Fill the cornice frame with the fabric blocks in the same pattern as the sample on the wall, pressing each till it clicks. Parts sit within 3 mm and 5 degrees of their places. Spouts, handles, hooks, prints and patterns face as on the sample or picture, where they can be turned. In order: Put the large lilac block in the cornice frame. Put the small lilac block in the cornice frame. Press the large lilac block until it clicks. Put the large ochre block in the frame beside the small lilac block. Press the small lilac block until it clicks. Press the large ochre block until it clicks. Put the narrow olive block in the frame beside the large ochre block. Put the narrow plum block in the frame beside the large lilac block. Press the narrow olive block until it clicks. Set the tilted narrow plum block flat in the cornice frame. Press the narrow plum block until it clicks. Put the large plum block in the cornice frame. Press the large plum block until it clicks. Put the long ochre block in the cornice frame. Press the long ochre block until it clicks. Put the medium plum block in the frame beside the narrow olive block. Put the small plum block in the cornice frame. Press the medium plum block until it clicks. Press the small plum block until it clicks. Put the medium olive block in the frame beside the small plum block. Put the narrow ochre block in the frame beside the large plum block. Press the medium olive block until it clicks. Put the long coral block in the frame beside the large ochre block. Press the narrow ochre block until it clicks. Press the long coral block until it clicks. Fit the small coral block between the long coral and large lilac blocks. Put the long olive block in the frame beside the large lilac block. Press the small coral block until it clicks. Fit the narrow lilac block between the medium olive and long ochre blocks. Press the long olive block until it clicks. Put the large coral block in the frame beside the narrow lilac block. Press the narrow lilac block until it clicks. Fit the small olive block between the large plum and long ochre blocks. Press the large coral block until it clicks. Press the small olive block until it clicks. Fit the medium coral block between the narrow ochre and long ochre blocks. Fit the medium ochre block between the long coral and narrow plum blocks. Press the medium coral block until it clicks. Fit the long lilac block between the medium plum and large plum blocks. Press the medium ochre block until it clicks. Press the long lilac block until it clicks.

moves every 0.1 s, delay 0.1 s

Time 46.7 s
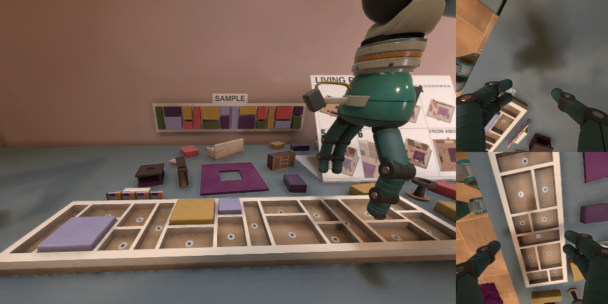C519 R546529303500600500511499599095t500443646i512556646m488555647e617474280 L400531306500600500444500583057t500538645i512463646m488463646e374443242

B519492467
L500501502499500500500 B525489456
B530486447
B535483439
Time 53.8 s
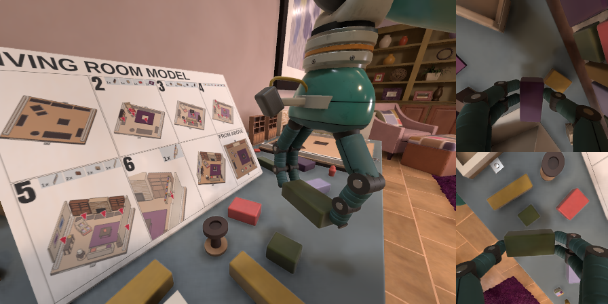C519 R528529296500600500471500596068t500454645i512539647m488539647e601480291 L389531304500600501477499597030t500523645i512476646m488476646e370445237

hold
hold
hold
B499500503
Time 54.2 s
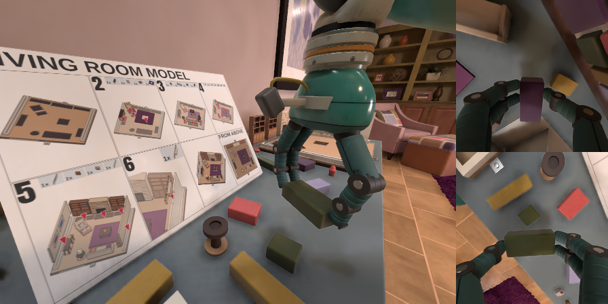C519 R528529296500600500471500596068t500454645i512539647m488539647e602480291 L387531301500600500484500599030t500523645i512476646m488476646e369445234

B496499510
B492497521
L500499499501500500500 B488495533
B484493544
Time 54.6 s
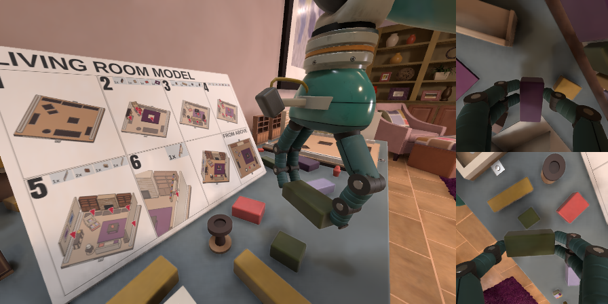C520 R528530296500600500471500596068t500454645i512539647m488539647e602480291 L387531301500600499484501599030t500523645i512476646m488476646e370445234

B481492554
B478491561
B476489568
B475488573
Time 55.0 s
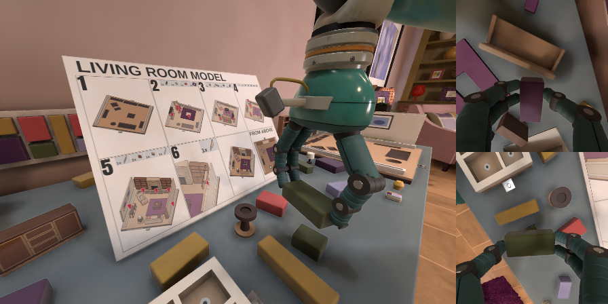C520 R528530296500600500471500596068t500454645i512539647m488539647e602480291 L387531301500600500484500599030t500523645i512476646m488476646e369445233

B474488577
B472488578
B472488578
B473488577
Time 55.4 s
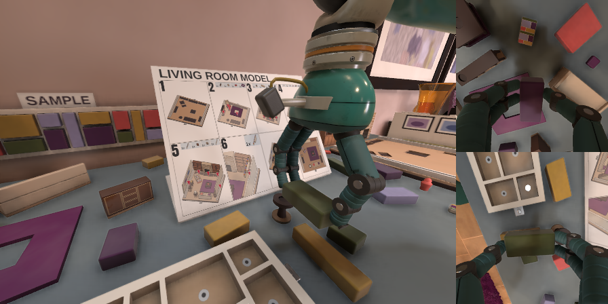C520 R528530296500600500471500596068t500454645i512539647m488539647e602480291 L387531301500600500484500599030t500523645i512476646m488476646e369445233

B475488574
B476489568
B478490562
B481492554
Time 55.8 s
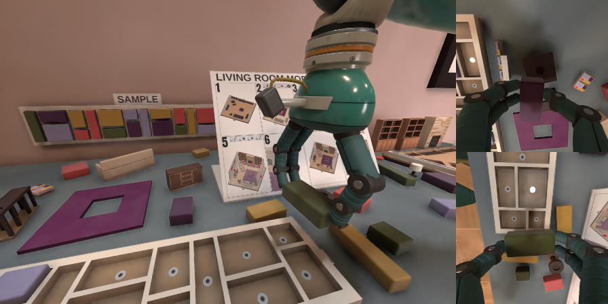C519 R528529296500600500471500596068t500454645i512539647m488539647e601480291 L387531301500600501484500599030t500523645i512476646m488476646e369445234

B484493545
B488495534
B492497523
B496499511
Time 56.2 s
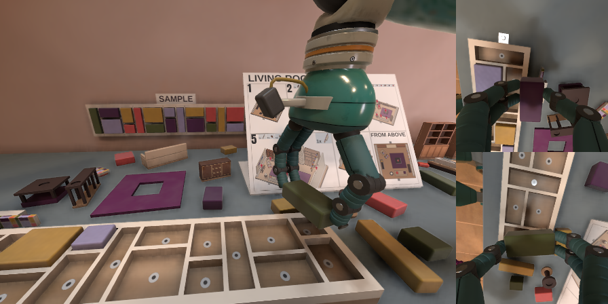C519 R528529296500600500471500596068t500454645i512539647m488539647e601480291 L387531301500600501484499599030t500523645i512476646m488476646e369446234

hold
hold
hold
hold
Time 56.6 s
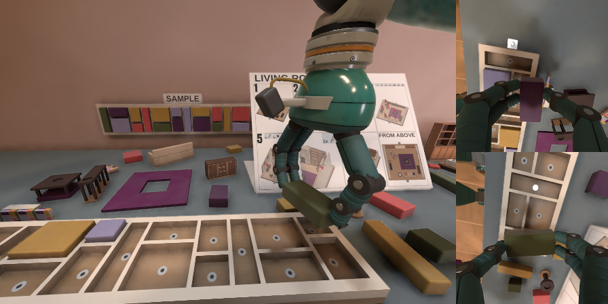C519 R528529296500600500471500596068t500454645i512539647m488539647e602480291 L387531301500600500484500599030t500523645i512476646m488476646e369445234

hold
R482500497500493500500
R462500494500485500500
R447500491500479500500
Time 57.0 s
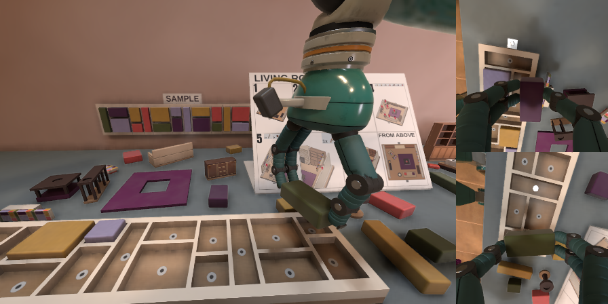C519 R525530296500600500468500595068t500454645i512539647m488539647e599480293 L387531301500600500484500599030t500523645i512476646m488476646e369445234

R439500490500477500500
R436500489501475500500
R436500488501475500500
R436501488500475500500
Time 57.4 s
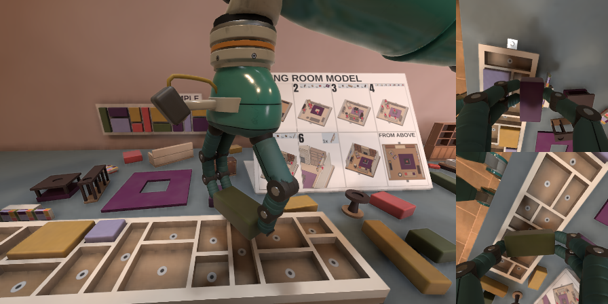C519 R500530292500600500438500578068t500454645i512539647m488539647e573483301 L387531301500600500484500599030t500523645i512476646m488476646e369445234

R435501489500474501500
R435500489501474501500
R436500489501475501500
R436500489500475500500
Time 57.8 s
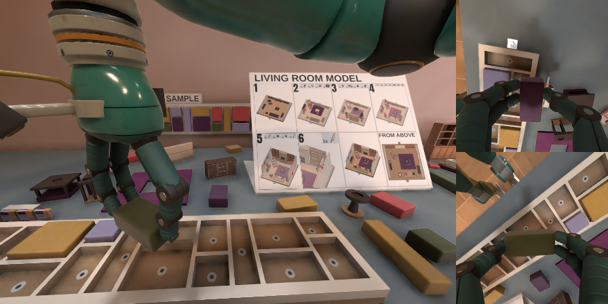C519 R472530287500600500413500549068t500454645i512539647m488539647e544482301 L387531301500600500484500599030t500523645i512476646m488476646e369445234

R438501490500475500500
R444505491501478501500
R454509493501481501500
R469515495501485501500
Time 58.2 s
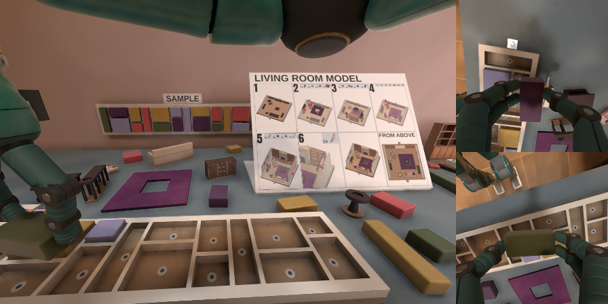C519 R446531283501600500401501516068t500454645i512539647m488539647e519479292 L387531301500600500484500599030t500523645i512476646m488476646e369445234

R483518498500489501500
R492512500500494501500
R498504501
hold
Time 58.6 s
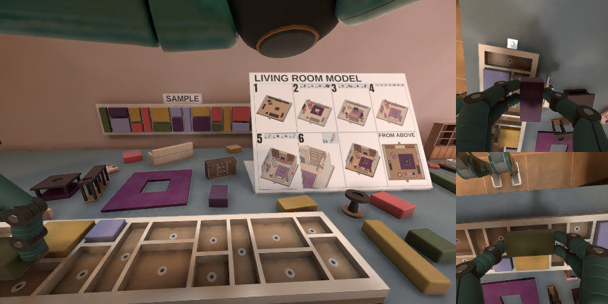C519 R436537282500600500400500498068t500454645i512539647m488539647e510480286 L387531301500600500484500599030t500523645i512476646m488476646e369445234

R501500500500500501500
hold
R500500500
hold
